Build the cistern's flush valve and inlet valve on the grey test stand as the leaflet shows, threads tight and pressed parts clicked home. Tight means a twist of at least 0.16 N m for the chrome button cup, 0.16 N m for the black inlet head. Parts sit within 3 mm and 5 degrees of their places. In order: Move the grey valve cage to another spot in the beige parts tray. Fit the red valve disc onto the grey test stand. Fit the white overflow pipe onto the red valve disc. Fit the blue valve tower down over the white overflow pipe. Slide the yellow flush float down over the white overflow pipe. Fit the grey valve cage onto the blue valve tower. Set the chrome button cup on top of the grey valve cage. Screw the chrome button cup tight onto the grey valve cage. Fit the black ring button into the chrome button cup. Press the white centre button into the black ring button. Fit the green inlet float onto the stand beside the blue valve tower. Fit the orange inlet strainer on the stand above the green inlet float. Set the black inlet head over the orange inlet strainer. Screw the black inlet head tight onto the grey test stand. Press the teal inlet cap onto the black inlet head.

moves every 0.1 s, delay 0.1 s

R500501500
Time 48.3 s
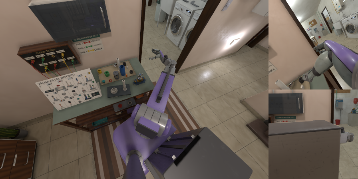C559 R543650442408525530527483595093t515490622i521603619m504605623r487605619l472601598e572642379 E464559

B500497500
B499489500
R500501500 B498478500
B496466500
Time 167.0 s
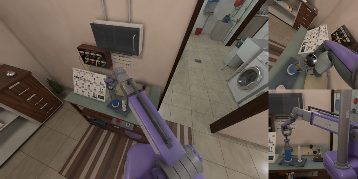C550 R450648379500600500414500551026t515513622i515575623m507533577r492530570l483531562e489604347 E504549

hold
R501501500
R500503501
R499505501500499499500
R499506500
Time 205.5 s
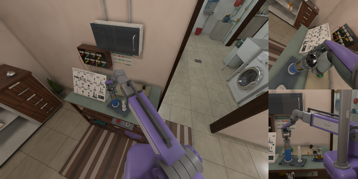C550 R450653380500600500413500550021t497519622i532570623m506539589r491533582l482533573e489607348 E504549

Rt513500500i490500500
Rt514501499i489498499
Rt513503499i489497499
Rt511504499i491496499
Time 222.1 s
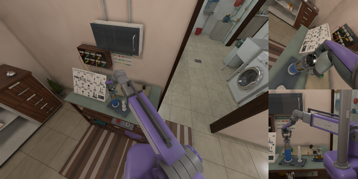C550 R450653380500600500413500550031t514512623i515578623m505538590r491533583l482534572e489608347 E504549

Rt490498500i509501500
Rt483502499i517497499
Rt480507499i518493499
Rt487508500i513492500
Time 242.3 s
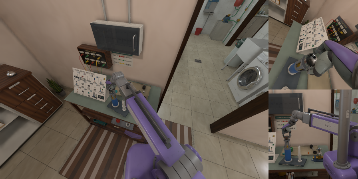C550 R450653380500600500425500566025t515514622i515576623m507532573r492528567l483531559e487608343 E504549

R501501500500502500500
R501501500500504500500m500500498r499500497
R501500499500505500500
R501500500500506500500
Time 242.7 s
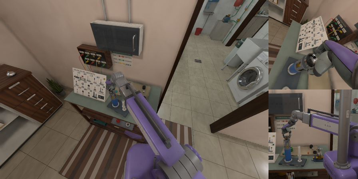C550 R450653380500600500428500569025t515514622i515576623m507532570r492528565l483531557e487608342 E504549

R501501500500505500500
hold
hold
hold
hold
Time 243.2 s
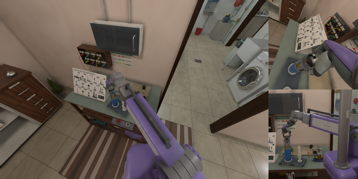C550 R450653380500600500431500572025t514514622i515576623m507532570r492528565l483531557e486608342 E504549

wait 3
R502501500500503500500
R502501500500505500500
R501501500501506500500
R501501500501505500500
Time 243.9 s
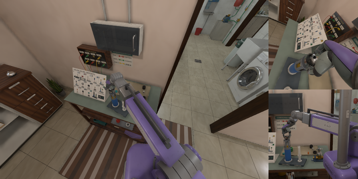C550 R450653380500600500434500575025t514514622i515576623m507532570r492528565l483531557e486608341 E504549

R501501500500504500500
hold
hold
R501501499500502500500
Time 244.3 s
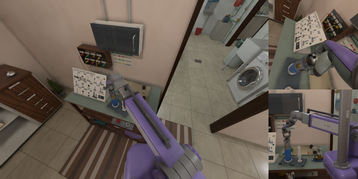C550 R450653380500600500437500577025t514514622i515576623m507532570r492528565l483531557e485608340 E504549

R501501499500505500500t504512498
R501501500500506500500
R501501500500506500500
hold
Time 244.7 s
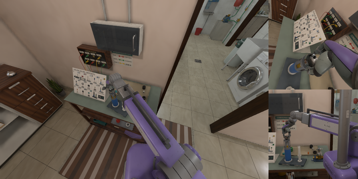C550 R450653380500600500441500581025t514514622i515576623m507532570r492528565l483531557e484608339 E504549

hold
hold
R502501500500503500500
R502501500500505500500
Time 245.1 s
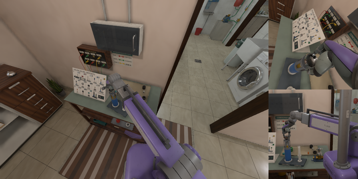C550 R450653380500600500443500582025t514514622i515576623m507532570r492528565l483531557e484608339 E504549

R501501499500506500500
R501501499500506500500t505512498i500487498
hold
hold
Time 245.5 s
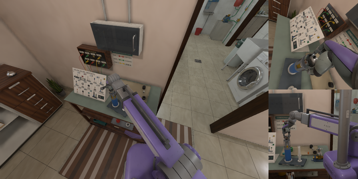C550 R450653380500600500449500586025t514514622i515576623m507532570r492528565l483531557e483608338 E504549

hold
hold
Rt503506500i500493500r500500499l500501500
Rt499500500i501500500r500499500l501500500
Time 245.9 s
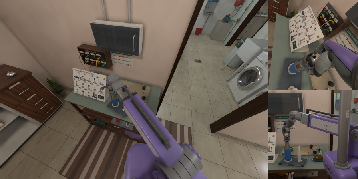C550 R450653380500600500449500586025t514514622i515576623m507532570r492528565l483531557e483608338 E504549

Rt500499500i500501500r500500501l501500500
Rr500501500l500499500
Rt501499500r500501500
Rt501498500i500501500r500500499
Rt501495500i500504500
Rt500496500i500505500
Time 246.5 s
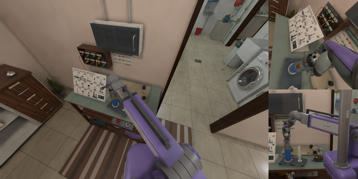C550 R450653380500600500449500586030t514511622i515579623m507532570r492528565l483530557e482608338 E504549

Rt500498500m500500504r500500503l501500502
Rt500501500i500502500m500502509r500500505l500500505
Rt501502500m500502509r499502508l500501510
Rm500503509r499501506
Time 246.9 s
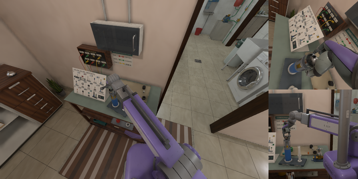C550 R450654380500600500450500586034t514510622i515584623m507533577r492529570l483530562e482608338 E504549

Rm500502508l500501504
Rr500501503l500501502
Rm499501503r500501503l500501502
Rm499501502l500501502
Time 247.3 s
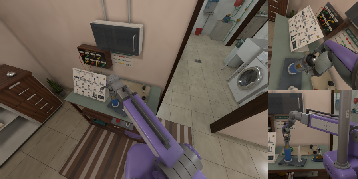C550 R450653380500600500450500586034t515511622i515584623m506536585r492530577l482531567e482608338 E504549

Rr500501502l500501504
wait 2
R505491502i500501500
R512484506500501500500
R526494513500502500500
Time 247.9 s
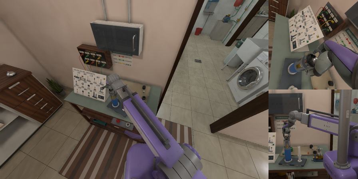C550 R451651380500600500450500586034t515511622i515584623m506536586r492531578l482532570e484605338 E504549

R539510519500503500500
R546522522500503501500
R548526522500504500500
R548528520501505500500
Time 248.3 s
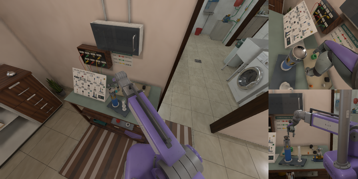C550 R466655388499600500453500588035t515511622i515585623m506536586r492531578l482532570e497611345 E504549

R549529518501506500500
R550530516501507500500
R549531514500507499500
R548532512500507499500
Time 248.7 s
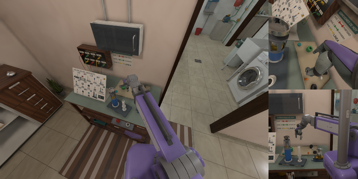C550 R486667396499600500461499592035t515511622i515585623m506536586r492531578l482532570e511621349 E504549

R548532511500506499500
R548532510501506500500
R548533509501506500500
R547534507500505499500
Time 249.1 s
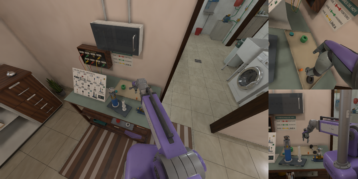C550 R505680401499600500469499595035t515511622i515585623m506536586r492531578l482532570e525632351 E504549

R546536505500504499500
R542535503500503499500
R536534502500503500500
R523530501
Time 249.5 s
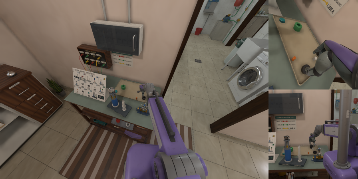C550 R523695403499600500474500597035t515511622i515585623m506536586r492531578l482532570e538643353 E504549

R511524500
R504514499
hold
hold
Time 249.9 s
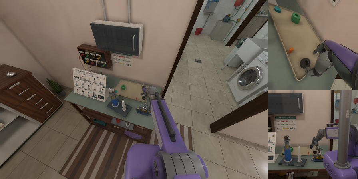C550 R527703404499600500475500597035t515511622i515585623m506536586r492531578l482532570e540648353 E504549

hold
hold
hold
hold
R500500500
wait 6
R500512499
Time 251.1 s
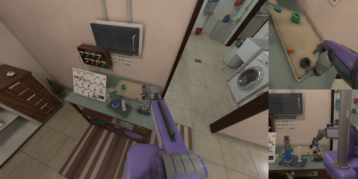C550 R527703404499600500475500597035t515511622i515585623m506536586r492531578l482532570e540648353 E504549

R500523499500500499500
R501526500
R501522500
R501513499
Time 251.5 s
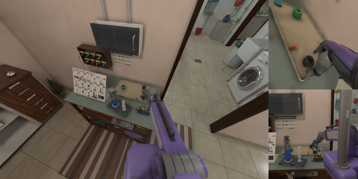C550 R527711404500600500475500597035t515511622i515585623m506536586r492531578l482532570e539655354 E504549

R500505499
hold
Rt500502500i500499500
Rt500505500i500495500
hold
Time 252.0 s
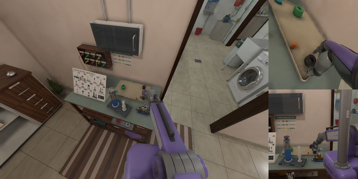C550 R527713404500600500475500597032t515513622i515583623m506536586r492531578l482532570e539656354 E504549

Ri500494500
Ri500494500
hold
Rt500502500i499495500
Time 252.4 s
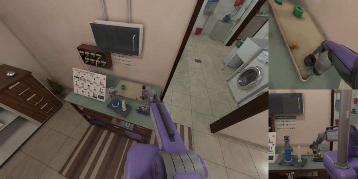C550 R527713404500600500475500597025t515516622i516576623m506536586r492531578l482532570e539656354 E504549

Ri499496500
Rt500503500i500495500
Rt500504500i500498500
Rt500503499i500495499r500500499
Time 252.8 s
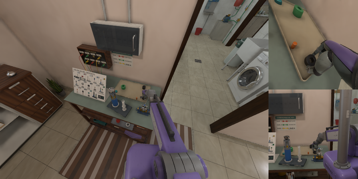C550 R527713404500600500475500597022t515517622i515572623m506536586r492531578l482532570e539656354 E504549

Rt501505499i501494499m501499496r500499496l501500497
Rt501506499i501492499m501498496l501499496
Rt501507499m500498496r500499496
Rt500507499m500498496r500499496l501499497
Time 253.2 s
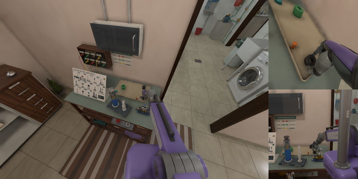C550 R527713404500600500475500597021t515517622i515571623m507535583r492530575l483531566e539656354 E504549

Ri500494500m500499496r500499496l501500497
hold
Rm500500497r500500496
R501496500
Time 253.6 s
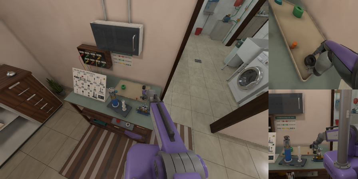C550 R527713404500600500475500597020t515517622i515571623m507534578r492530571l483531563e539656354 E504549

R500486500
R496474499
R488466498500499500500
R480461498500498500500
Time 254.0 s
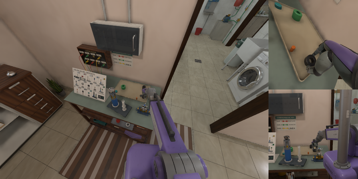C550 R525703404500600500474500597020t515517622i515571623m507534577r492530570l483531563e537648353 E504549

R472458497500497500500
R467458496500496500500
R465460495500495501500
R464461494500495501500
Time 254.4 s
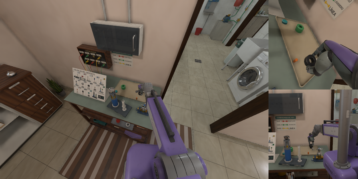C550 R512686402501600500470500595020t515517622i515571623m507534577r492530570l483531563e528635352 E504549

R462462493500494501500
R461463492500494501500
R461465491500494501500
R461465490500494500500
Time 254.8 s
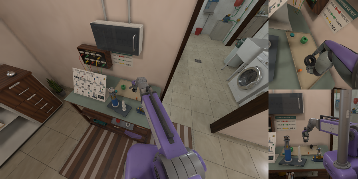C550 R496670399500600500462500593020t515517622i515571623m507534577r492530570l483531563e517622350 E504549

R460465489500494500500
R459466487500494501500
R459468485500494501500
R460469484500494501500
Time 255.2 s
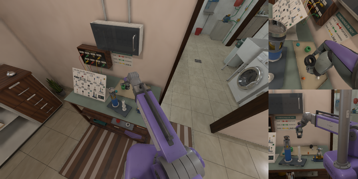C550 R479656394501600501454500589020t515517622i515571623m507534577r492530570l483531563e505610347 E504549

R460470483499495501500
R459472482499495501500
R458474480500496501500
R460481479500497501500
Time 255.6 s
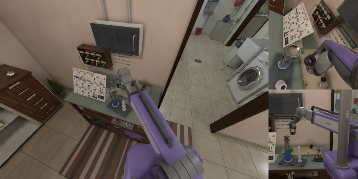C550 R462644386501600500449500586020t515517622i515571623m507534577r492530570l483531563e492601343 E504549

R463490479500498501500
R473502485500498500500
R486511492
R497513497
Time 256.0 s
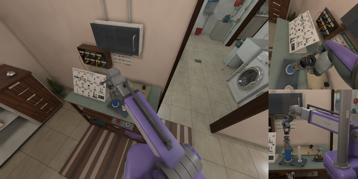C550 R450643380501600501446500584020t515517622i515571623m507534577r492530570l483531563e483600338 E504549

hold
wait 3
R501501500
hold
hold
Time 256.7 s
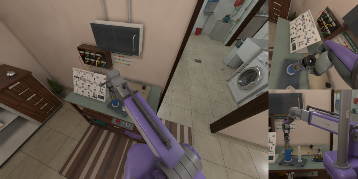C550 R450645380500600501446500584020t515517622i515571623m507534577r492530570l483531563e483602338 E504549

hold
R501501500
R501503501
R501505501499500501500
R501506501
R501506500500500500500
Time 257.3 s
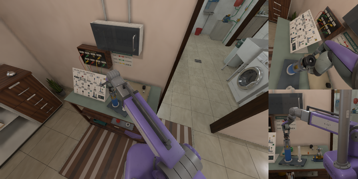C550 R450647380500600500446500584020t515517622i515571623m507534577r492530570l483531563e483603339 E504549

R501507499
R501507499
hold
hold
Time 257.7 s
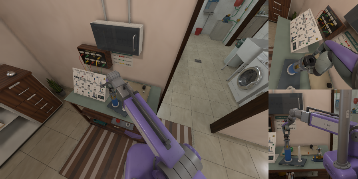C550 R450649380500600500446500584020t515517622i515571623m507534577r492530570l483531563e483605339 E504549

hold
Rt500504500i500497500r500500499
Rt500501500i500499500r500500499
Rt500499500i500501500r499500500
Rr499500500
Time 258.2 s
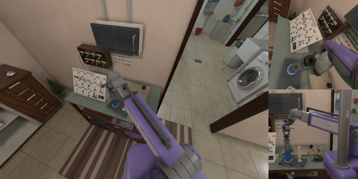C550 R450649380500600500446500584022t515516622i515571623m507534577r492530570l483531563e483605339 E504549

Rt500499500i500501500r500500499
Ri500502500r500500499
Rt500496500i500505500
Rt500494500i500509500m500501503r500500503l500500502
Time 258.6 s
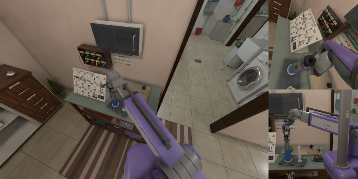C550 R450649380500600500446500584024t515514622i515573623m507534577r492530571l483531563e483605339 E504549

Ri500509500m500501506r500501503l499501504
Rt500498500r500501503l499501504
Rt500501500m500501505r499501503l500501504
Rt500502500r499501503
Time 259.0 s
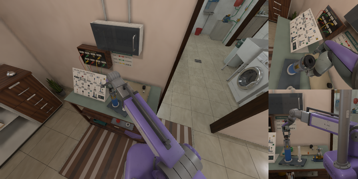C550 R450649380500600500446500584034t515509622i515582623m507535583r492531574l482532566e483605339 E504549

Rt500503500m500501503l500501502
Rr500500502l500501502
hold
Ri500501500l501500502
R502491501t500503500i500498500
R503480503t500507500i500494500l500500501
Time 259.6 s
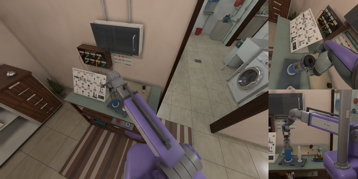C550 R450649380500600500446500584032t515513622i515583623m507536586r491531578l482533570e483604339 E504549

R513482515504500503500t500509500i500491500
R524495528509501506500t500501499i500499500r500500499
R531508534514501507500t500504499i500497500m500499497r500499496l501499498
R532515532517501508500t500495500i500497500m499500501r500500499l501500501
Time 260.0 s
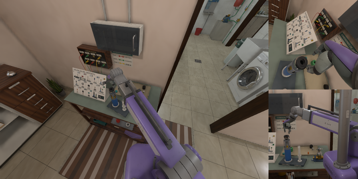C550 R456644389495600508447491584022t515519622i515577623m507536586r491531578l482532570e492604343 E504549

R535521531516501507500t500499500i500496500
R537525532512502504500t500502500m500501502l500501502
R540527532508503502500i500496500m500501500
R540528529504503500500t500501500i500499500
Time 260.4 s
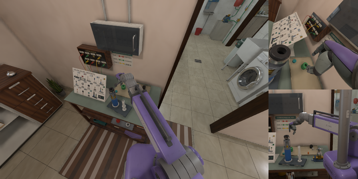C550 R469652403487596526450471582020t515519622i515573623m506536587r491531578l482532570e505617347 E504549

R542529527503502499500t500502500
R542529525502502498500t500502500i500503500
R543530521501503498500i499503500
R544531518501503498500
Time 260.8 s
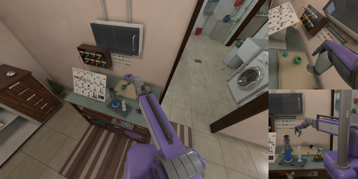C550 R486664414489595530452469582018t515522622i515573623m506537586r491531578l482532570e517627355 E504549

R545531515501503498500
R545532513500502498500i500501500
R545532511496502497500
R544532510491502496500
